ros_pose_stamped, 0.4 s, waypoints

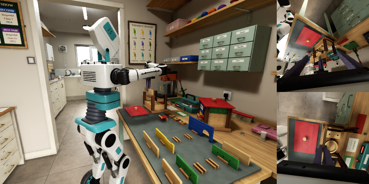R 499 -143 1004, 0 0 -100, 85 -53 0, 8. L 479 137 1095, 17 -71 -68, 97 23 0, 128. Base. Camera -559 -839 1240, 77 60 -20, 62 -79 0
right_pose: {position: {x: 0.4992, y: -0.1426, z: 1.0045}, orientation: {x: 0.876, y: 0.483, z: 0.000, w: 0.000}}
right_gripper: {position: 0.0078}
left_pose: {position: {x: 0.4786, y: 0.1371, z: 1.0946}, orientation: {x: 0.568, y: 0.720, z: -0.248, w: 0.312}}
left_gripper: {position: 0.1280}
base: {forward: 0.0000, left: 0.0000, turn_left: 0.000}

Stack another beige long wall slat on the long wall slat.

right_pose: {position: {x: 0.4992, y: -0.1426, z: 0.9945}, orientation: {x: 0.876, y: 0.482, z: 0.001, w: -0.001}}
right_gripper: {position: 0.0000}
left_pose: {position: {x: 0.4778, y: 0.1375, z: 1.0946}, orientation: {x: 0.568, y: 0.720, z: -0.248, w: 0.312}}
base: {forward: 0.0000, left: 0.0000, turn_left: -0.001}
